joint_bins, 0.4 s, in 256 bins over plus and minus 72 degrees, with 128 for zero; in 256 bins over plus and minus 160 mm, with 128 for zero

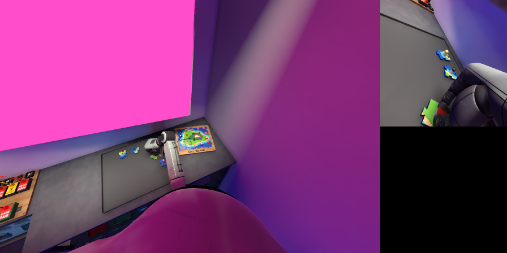R joints -25 15 88 33 -81 -57, 513 334 36, 0 4 -100, 13 99 4, 2, tips 19 39 149, 22 68 151, 8 52 84, -13 49 74. Torso joints 712. Base. Head 9 50. Camera 106 12 868, 64 10 -76, 15 -99 0

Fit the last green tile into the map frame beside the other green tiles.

128 128 130 128 126 129 0 128 128 128 128 128 128 128 128 124 128 129 125 128 128 128 128 128 128
